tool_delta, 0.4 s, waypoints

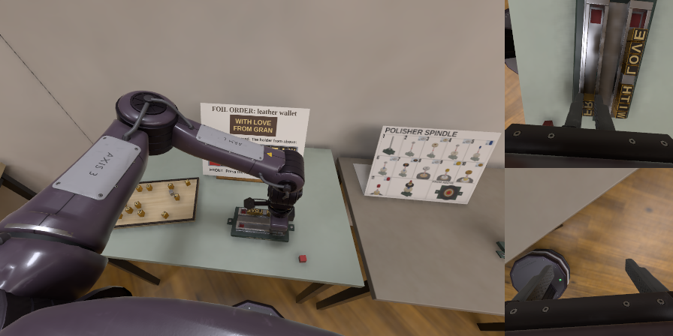R 658 568 -39, 0 100 0, 83 0 -56, 110. L 75 596 264, 0 100 0, 11 0 99, 16. Base. Head 11 49. Camera 654, 0 75 66, 100 0 0

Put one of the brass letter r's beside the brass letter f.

R500500500500500500500 L500500501500500500515 B500500500 E499500
